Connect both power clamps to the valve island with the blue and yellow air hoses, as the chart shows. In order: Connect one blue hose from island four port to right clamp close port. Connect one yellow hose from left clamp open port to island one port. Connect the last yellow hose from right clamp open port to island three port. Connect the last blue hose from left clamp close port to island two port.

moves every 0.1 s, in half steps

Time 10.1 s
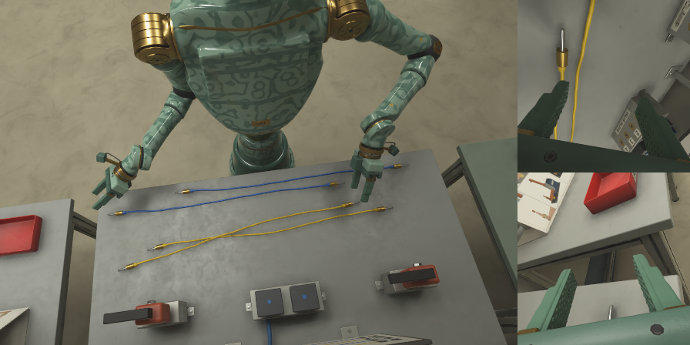C566 R352748339423540451463534586060e427725432 L564742339486579441515442420065e613691432

R508506497511508489500 L463506514541504504500
R510506497513508487500e500506477 L464506516541502501495
R512506496513506487500e499506476 L465506517540500496500
R512506496513506487500e505506471 L468506517541500494500
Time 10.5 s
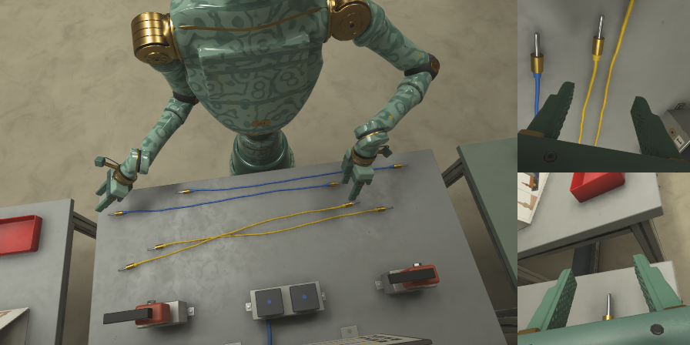C566 R355750339424551459471529591060e427726427 L557743343486593467514469406060e610696419

R512506493514506489500e508506468 L469506519540500489500
R512508493514506489500e499504470 L473506521537498486500
R515508493514506489500e492504473 L477506523535498480500
R517504492514506489500 L482508522530498474500
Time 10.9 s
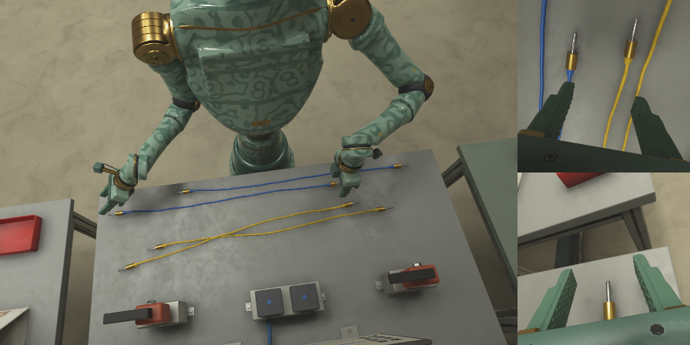C566 R358751337427561469477521595060e427727421 L552745348499600494512494401060e604698404

R517504492514504489500 L486510521525498470500
R518506491514504489500 L490514520521498466500
R521506491514504489500e506502462 L495516519516498462500
R521504491514506489500e496502465 L498518517510500461500e471480434
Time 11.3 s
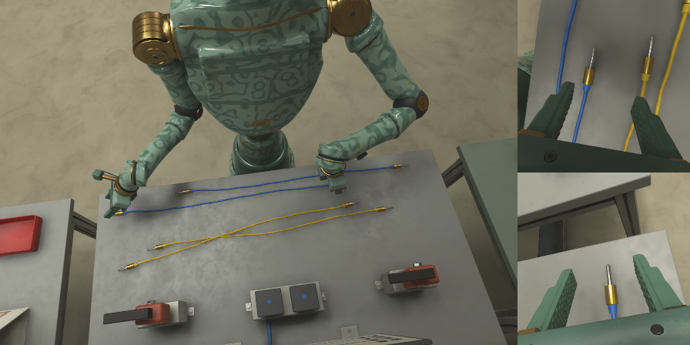C566 R362753335432570478482513598060e430728413 L550748352525597508513504401060e597697389

R518504491515506490500 L500520516506502462500e473466430
R518504491515504490500 L504520515503502462500e469460428
R520504490514504492500 L505518513500500464500e464464434
R517502492512504493500 L504516512498500468500e462472446
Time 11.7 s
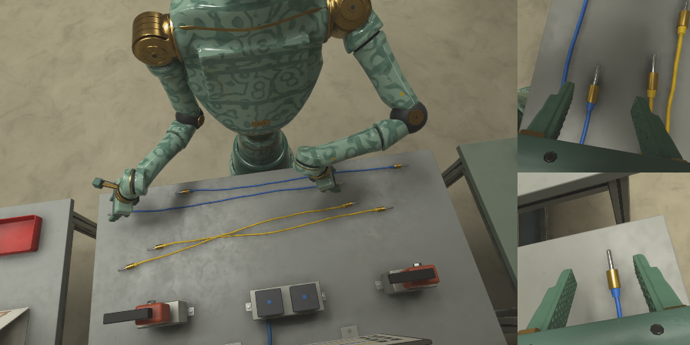C566 R366754333436576488486503599060e431728404 L551753355550586508513502401060e591690375

R512502496508504494500 L503510508498502478500e470480462
R507500499505502496500 L502506503499502488500e482486476
R504498499 L502502503499500496500
R502498499
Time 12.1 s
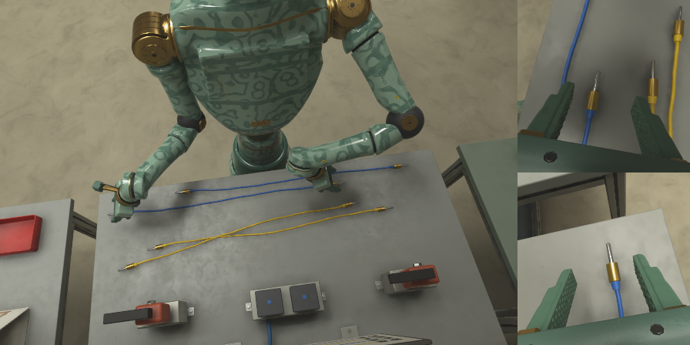C566 R368754332438578492487500599060e433727400 L551754356558581507513500401060e586687369

hold
L498500501500500500500
hold
R500502503500500500472 L498502501500500500472
R498518507 L498516507e493506501
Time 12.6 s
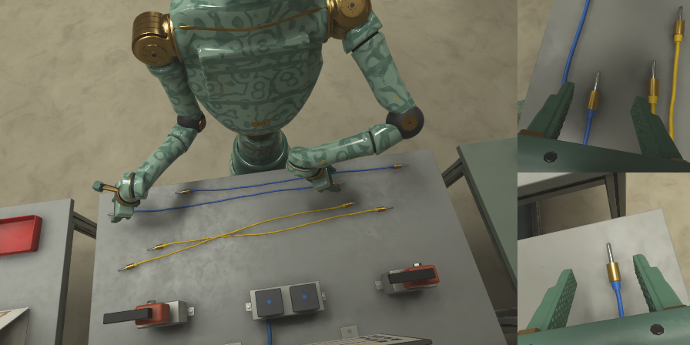C566 R367754333438578492487500599058e433727401 L551754356558581507513500401058e586687369

R496534511 L497532512502500499500e488510501
R496540511 L496540511e488520507
R498540507 L496540508
R500532503 L498532504
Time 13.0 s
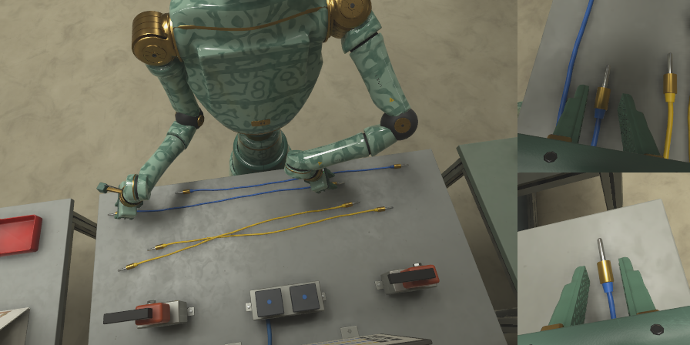C566 R367762334438578492487500599032e431727404 L550762358558581508513500401032e583691370

R501522502 L500522500
R501514502 L500514500
R498510501 L498510501
R498508501 L500508500
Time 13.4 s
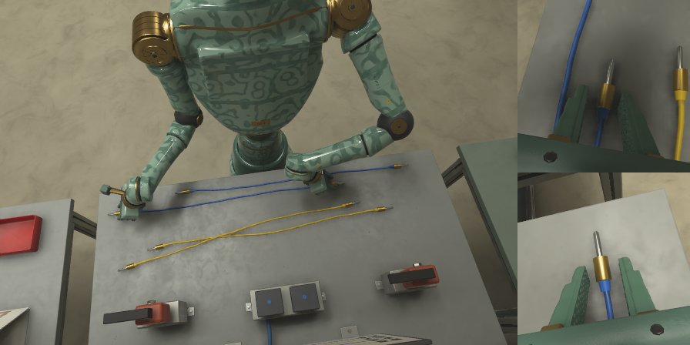C566 R367766334438578492487500599032e430728405 L550766358558581508513500401032e582693371

R500508500 L500508500
L500504500
hold
R500508500502498499468 L500502500500500500468
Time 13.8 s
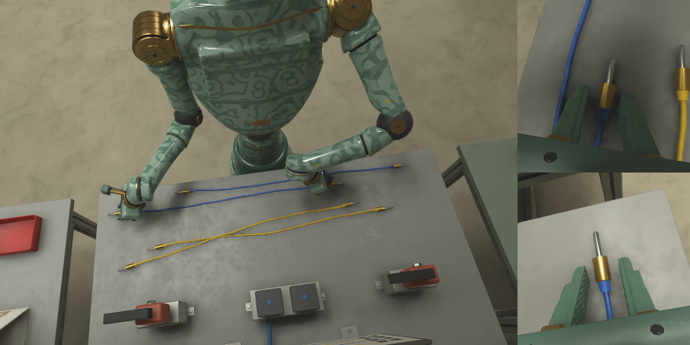C566 R367766334437577492487500599032e430728405 L550767358558581508513501401032e582694372

hold
hold
hold
hold
hold
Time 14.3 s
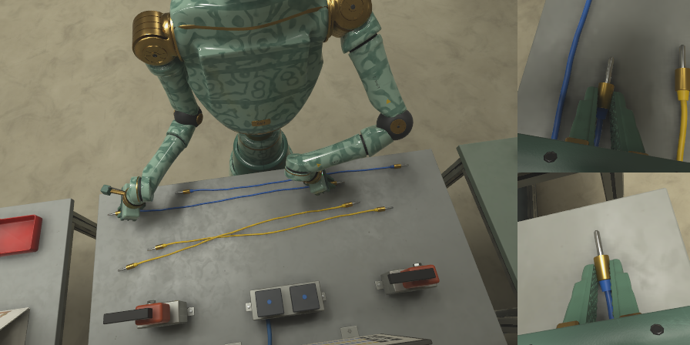C566 R367766334437577491486500599014e430728406 L550767358558581508513501401014e582694372

R501494494502498499500 L498488494498504501500
R502476486502494499500 L495470487498508501500
R508450468500482500500 L485444471498518501500
R514436453500472503500 L474428457497526502500
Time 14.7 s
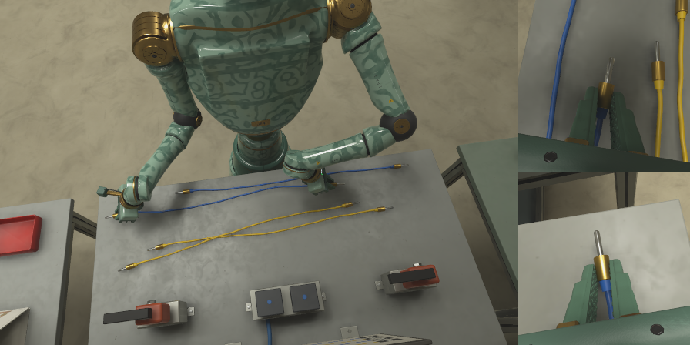C566 R368759329438577486477500597014e430728404 L548758353557582501503499400014e583690369

R520438444500466503500 L466430447496532501500
R523446442500464503500 L460438442496536501500e480456462
R526454442500462503500 L456444438495538504500
R530460444501462502500 L456450438495538504500
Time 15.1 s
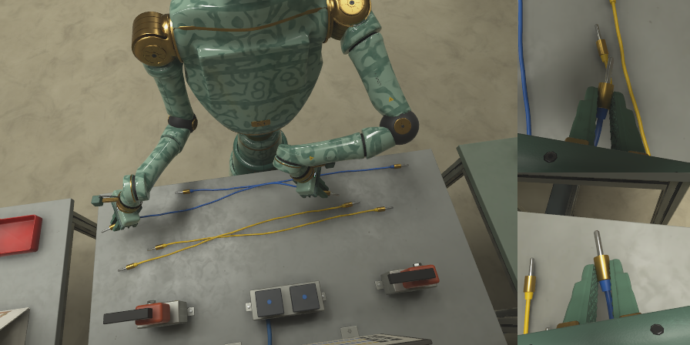C566 R373748317443576470451498587014e426727400 L539745340553583483476496403014e579681362

R534462446500462503500 L455458439494538502500
R535466447500462503500 L453464437494538502500
R537472450500462500500 L453468437495538504500
R539476452500462500500 L451472437494538505500
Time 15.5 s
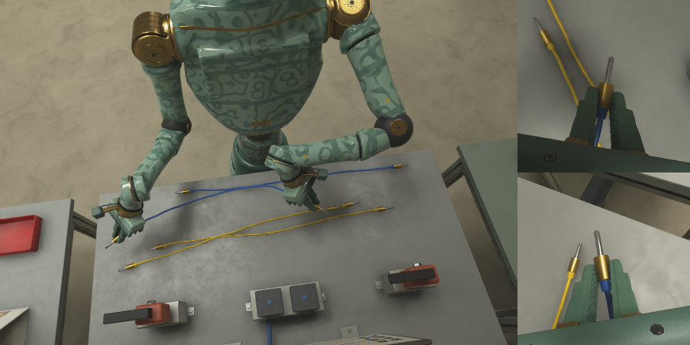C566 R381741305452576455429497570014e421727396 L529737327544583466450492414014e575681360

R543478454498460501500 L448478439492538503500
R545480454498462501500 L448482439494538502500
R549486456500462500500 L445486439494540502500e478518502
R552490459501462502500 L442492439492540503500e477518503
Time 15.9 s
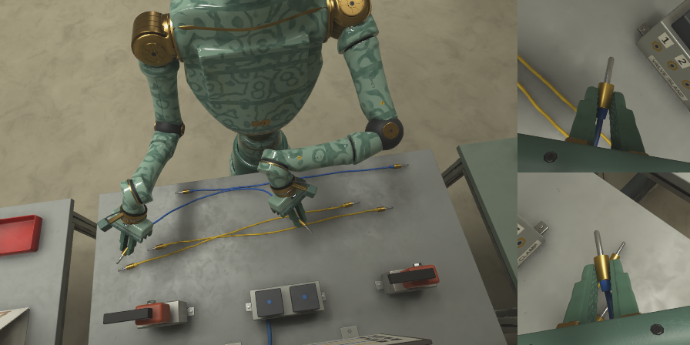C566 R392738295466575443412495547014e416725393 L517734313531582452427488432014e570684359

R554494462501462502500 L439498441492538503500e476508496
R557498466502462499500 L438502444492538503500
R561504468502460499500e488494484 L434510445492540503500
R565510469502460499500 L430516446492540503500
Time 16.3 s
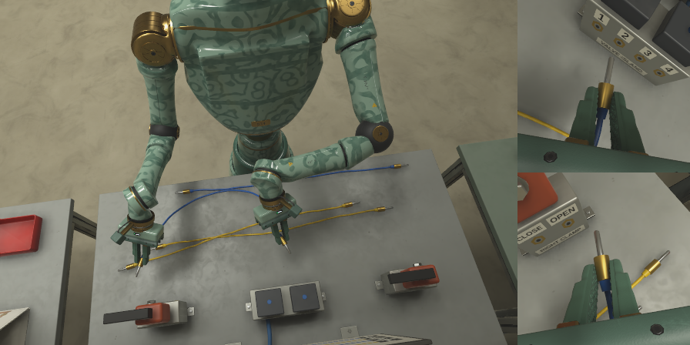C566 R405738287483576437402494519014e413724390 L504735301515580442412484456014e564684357

R568518470502462499500 L429528449494538502500
R569528471503464500500 L429538451494538502500
R562536472501468502500 L436546454492534503500
R552542472500472500500 L450548458492528503500
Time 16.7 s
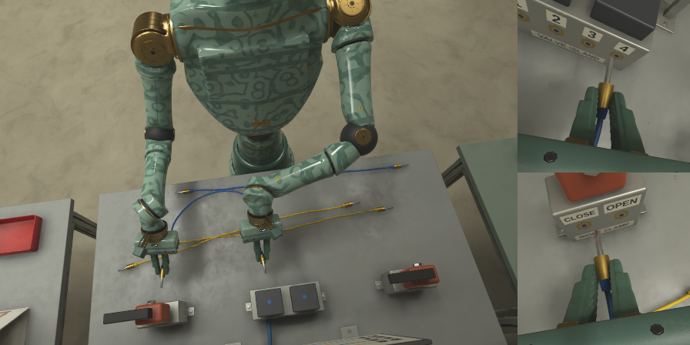C566 R418745281499577436400493493014e410722386 L489744290499577437404482480014e554684356

R533534477500482500500e481488482 L471540469496518501500
R515522483500490500500e478488484 L490526480498510501500
R504512492e485492491 L499512493
hold
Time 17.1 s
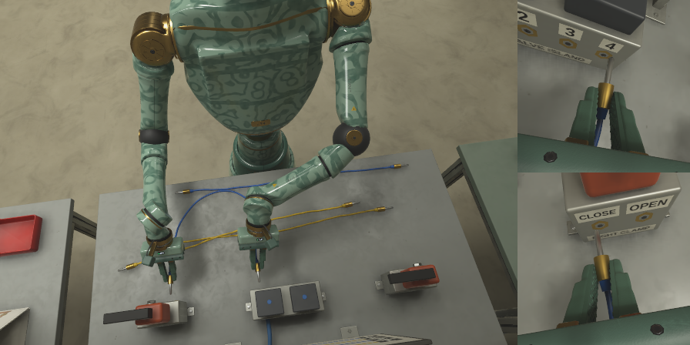C566 R422749277503577436401493486014e407720383 L487749286494577436403481487014e550685356

L501500502
hold
hold
hold
R499520496 L500524497504500499500
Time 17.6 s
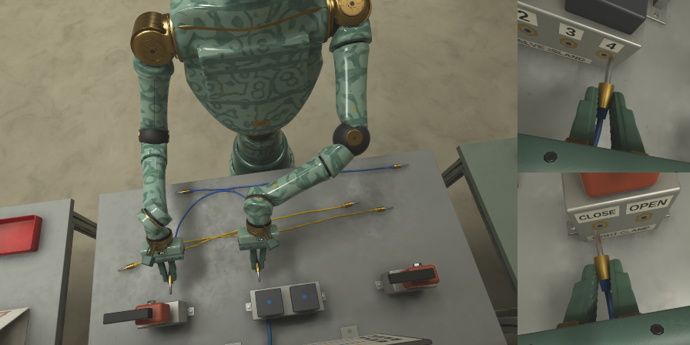C566 R422749277503577436401493487014e407720383 L487749286494577436403481487014e550685356

R497538490500502500500e492496493 L502546493509502498500
R495532484e487492487 L503540488507502499500
R499516483e488488481 L504520482
R502504483 L505506483
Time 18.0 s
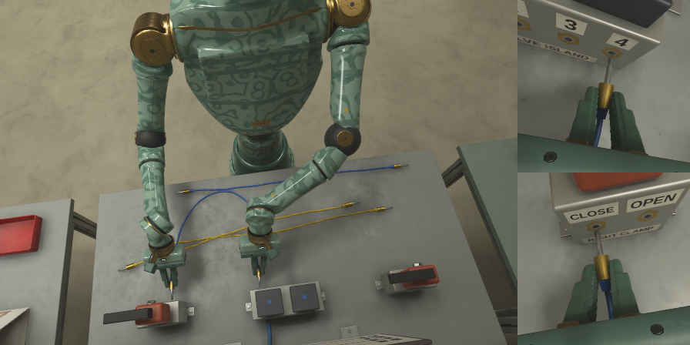C566 R421756273503577436401493488014e405718380 L487757283494580440402483487014e545687357

R502500486 L505500486
R503500488 L502498486
R503498488 L500498487
L501498492
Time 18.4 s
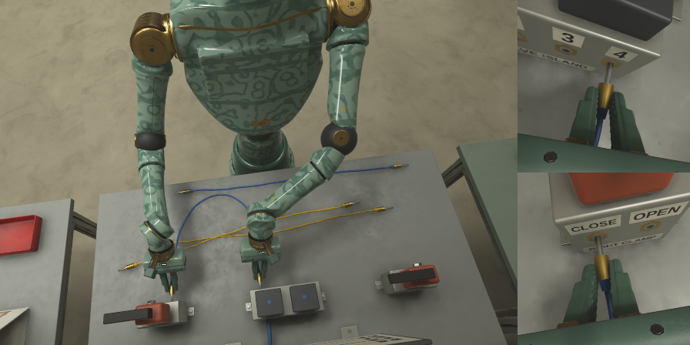C566 R421756271503577436401493488014e405717377 L488757280494580440402482487014e542686357

R502498499 L502498499
hold
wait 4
L501496502
hold
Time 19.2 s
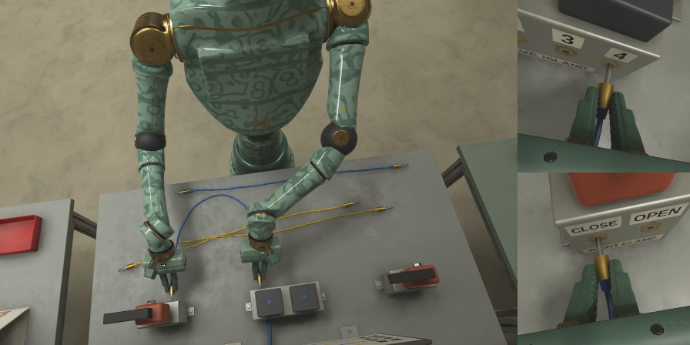C566 R421756271502577436401493488014e406717377 L488757280494580440402482487014e542686357

hold
hold
R502498496 L502498493
R503498488 L503498488
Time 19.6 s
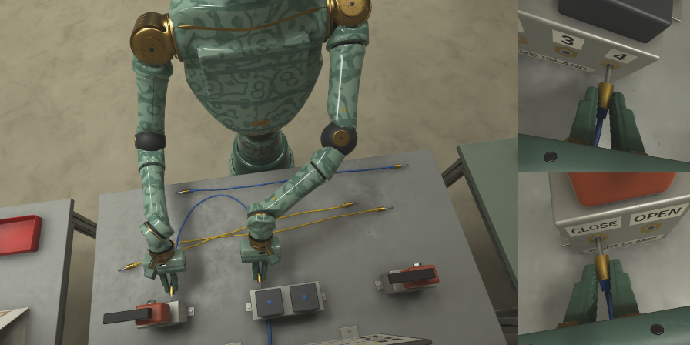C566 R421756270502577436401493488014e406717376 L488757279494580440402482487014e542686357

R503498485 L503498485
R504498482 L504498482
R504500479499500498500 L506498478
R504500479 L507500479
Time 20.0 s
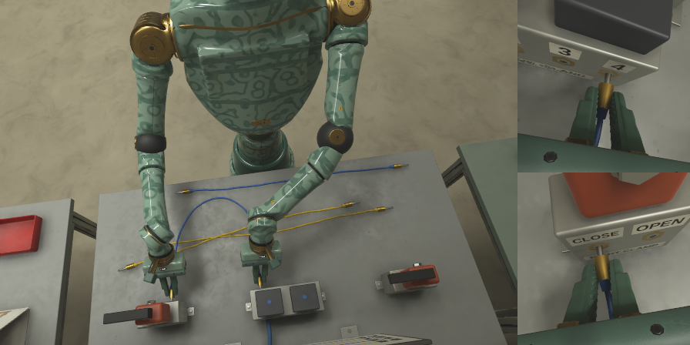C566 R422756268503578437401493488014e407716373 L488757277493580440402482487014e539685357

R504498476 L507498477
R505498471 L508498471
R505498468 L507498467
R505500471 L508498465
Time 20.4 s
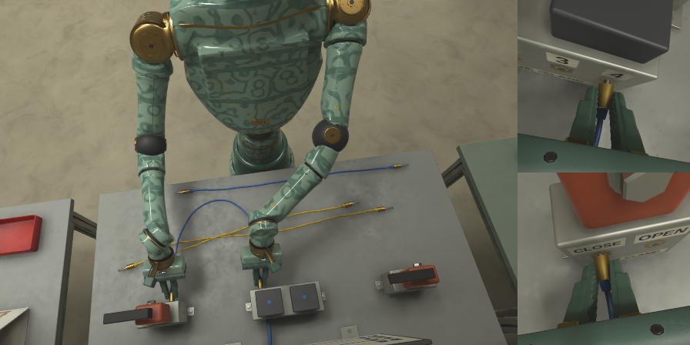C566 R422756265503578437401494488014e408714370 L488757275493581441402482487014e536685357

R504500479
hold
hold
R502498493 L505498491
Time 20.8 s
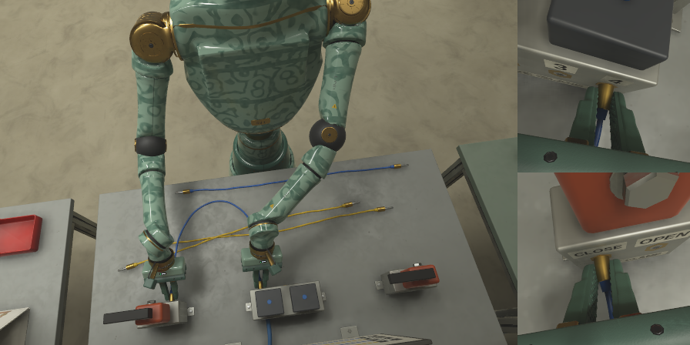C566 R422756265503578438401493488014e408714370 L488757274493581441402482487014e535685357

R500500503 L504500502
R501498504 L505500503
hold
hold
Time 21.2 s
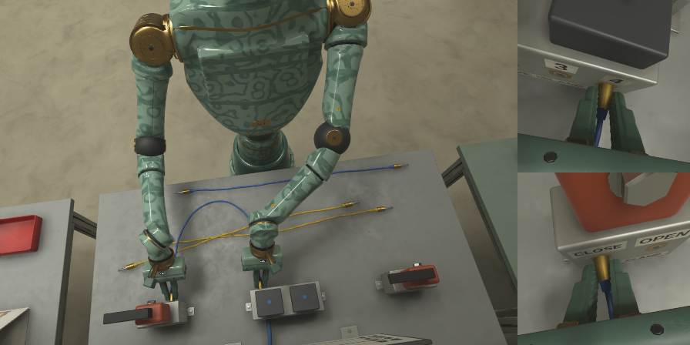C566 R422756265503577437401494488014e407715371 L488757274493579440402482488014e538685357

L501498502500500500500 B500500500
hold
hold
hold
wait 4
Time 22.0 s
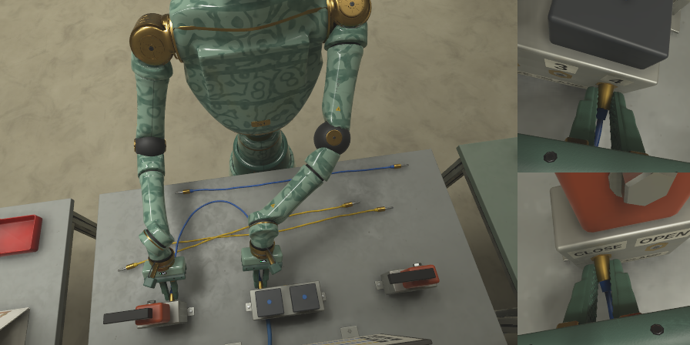C566 R422756265503577437401494488014e407715371 L488757274493579440402482488014e538685357

R502498503500498500516 L501498502500500500516
hold
R500498503
R495490509500504500500 L504490512502496499500
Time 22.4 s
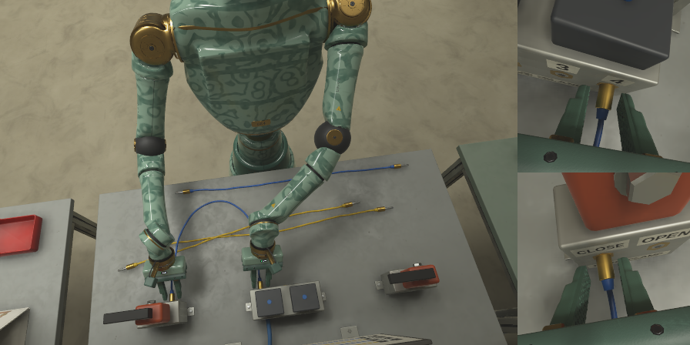C566 R423756265503577437401494487030e407715371 L489757274493580440402482488030e538685357

R490478520500508500500 L511476527502490499500
R487470525500514500500 L526468540502482499500
R483470526503524500500 L544468549502470496500
R476474521503530500500 L554474549503464495500
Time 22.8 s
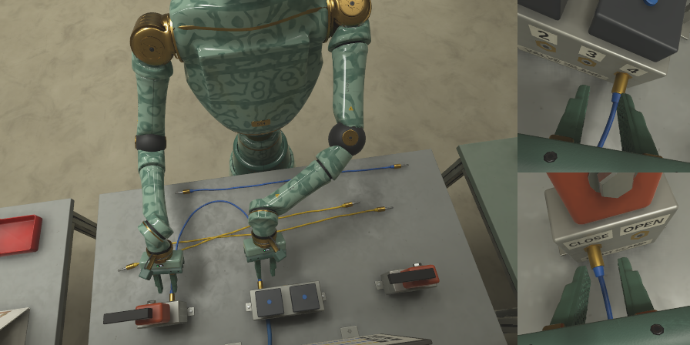C566 R420750270496578437400494498030e407717375 L494751282503580440405484474030e548685356

R474484515503532500503 L554484546505462496504
R473490511502532499500 L555492544505460496500
R476492511502532499507 L555494544503460495510
R474494513501532502500e530506499 L556496542503460495500
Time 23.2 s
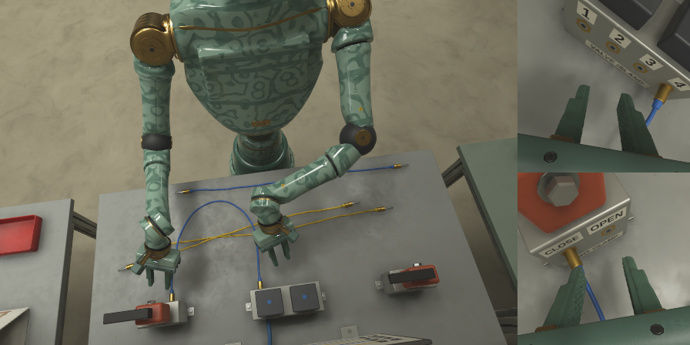C566 R414748273483579441403495522039e411718376 L506748292521581446415488448030e555687357

R473496511501530502506e530504497 L556498542505460496516e518508506
R472498509502530499500 L557500544505460496500
R470498511502532499506 L557500544505460496520
R471500512500532500500 L556500545505460496500
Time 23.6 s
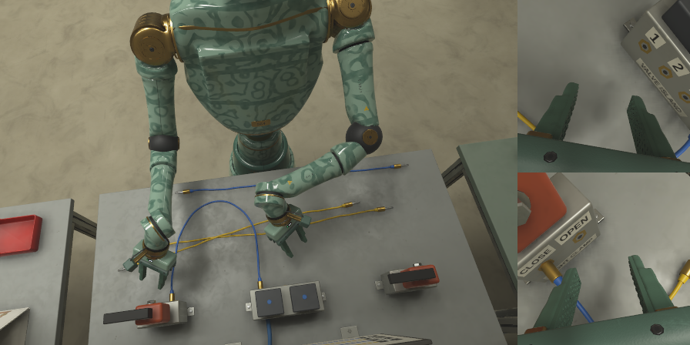C566 R408747276470580447410495543051e417719375 L518748301537582457434491426052e560690359

R471500512498532501506 L558502548505460496507
R471500512497532500500 L561502549505460496500
R468500515497532500503 L559504550505460496500
R470502516498530501500 L559506550503460495500e527506512
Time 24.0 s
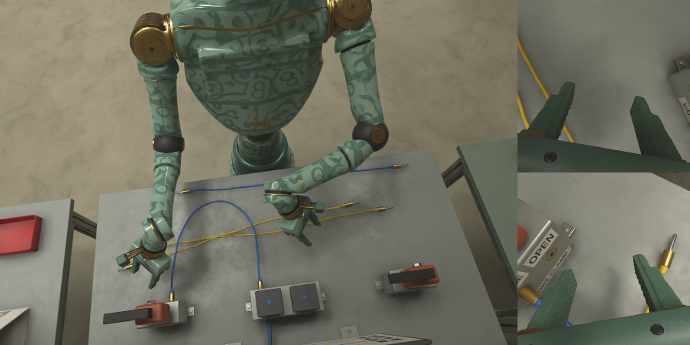C566 R401748278459579455423496564060e420719374 L531748311549582472458495410059e565693363

R468504517498530501500 L561506552503460495500
R467506516496532501500 L562506553505460496500
R466506519496532501500 L562508556503460498500e541482504
R466506522497530502500 L563508558503460498500e546460494
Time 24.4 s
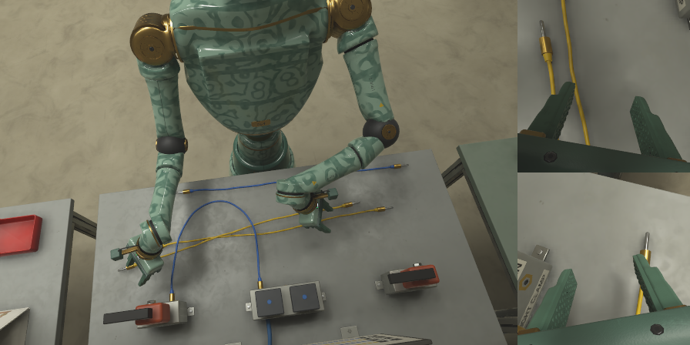C566 R394749282449578464440498580060e423719373 L544750322557581489485497401059e573692365

R464506523495530504500 L564508559505460496500e546456494
R464510523495530504500 L561512559505462496500e544470504
R466516524497530502500 L558516558503462498500e541486514
R475514520497524502500 L547514547503468498500
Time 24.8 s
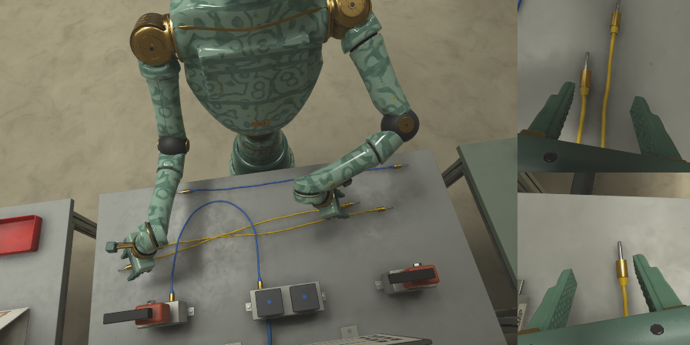C566 R386752287440576474460500592060e424719373 L557752334559580507513499401059e583685366

R483514514498516501500 L532514534503478498500
R491510507501508502500 L516510518502488499500
R495504504501504502500 L506504508
hold
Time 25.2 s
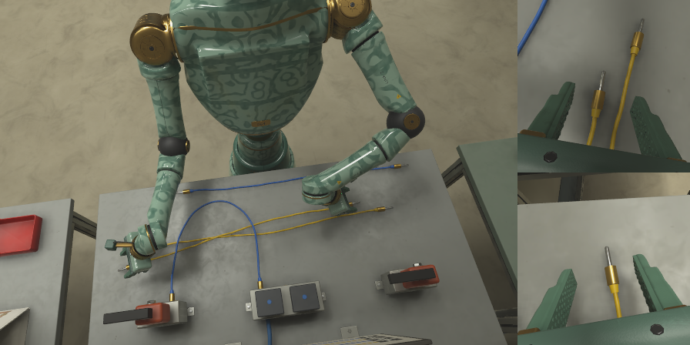C566 R384754289437575479467500595060e424718373 L561754339559580514523500403059e586685368

hold
R500502500500500500472 L501502502500500500473
R498516504 L501516502
R497530505 L502532503500502500500
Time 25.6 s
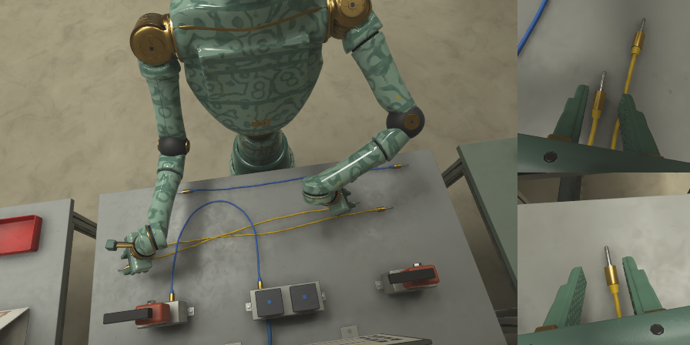C566 R383755289437575479468499595032e424718373 L561756339559579514523500403032e586686368

R497538505497498500500 L501540504500504500500
R498538504 L501540504
R500530503 L500532503
R501522502 L500520500
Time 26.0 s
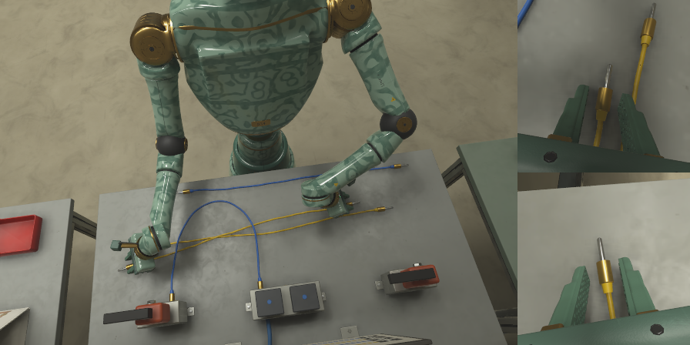C566 R383763290437575478467500594032e422719374 L562764340559579513522500402032e583692370

R501514502 L500514500
R498510501 L500510500
R500508500 L500508500
R500506500 L501506502
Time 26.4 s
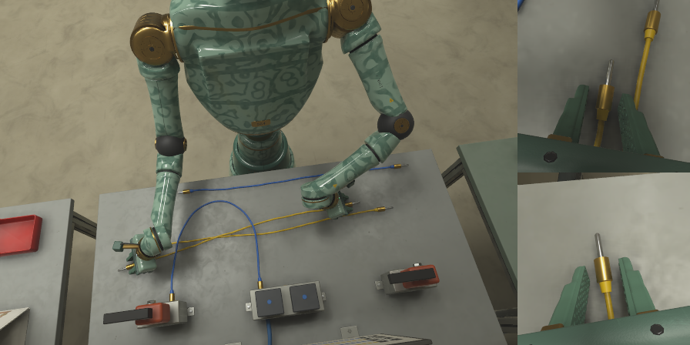C566 R383766290437575478467501594032e421719374 L562767339559579513522500402032e582693371

R501504502 L500504503
hold
hold
R500502500502500499468 L501502502501500502468
hold
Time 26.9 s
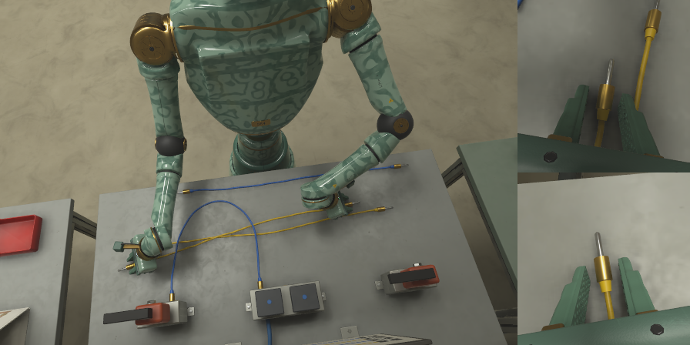C566 R383766290437575478467500594017e421719374 L562767340559580514522501402026e582693371

hold
hold
L500502500
hold
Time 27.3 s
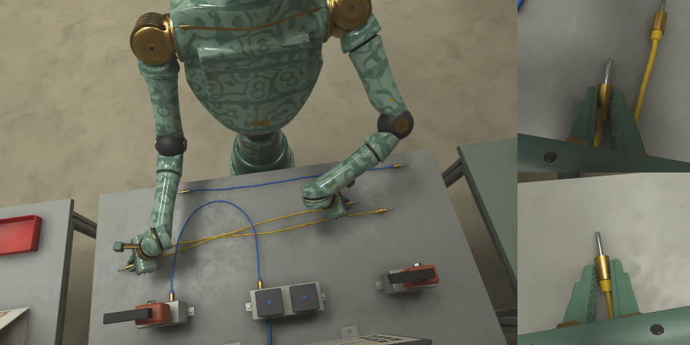C566 R383766290438575478467500594015e421719374 L562767340559580514522501402015e582693371

hold
hold
R498490514 L498492501500502500500
R496476531500496500500 L500480503500504500500
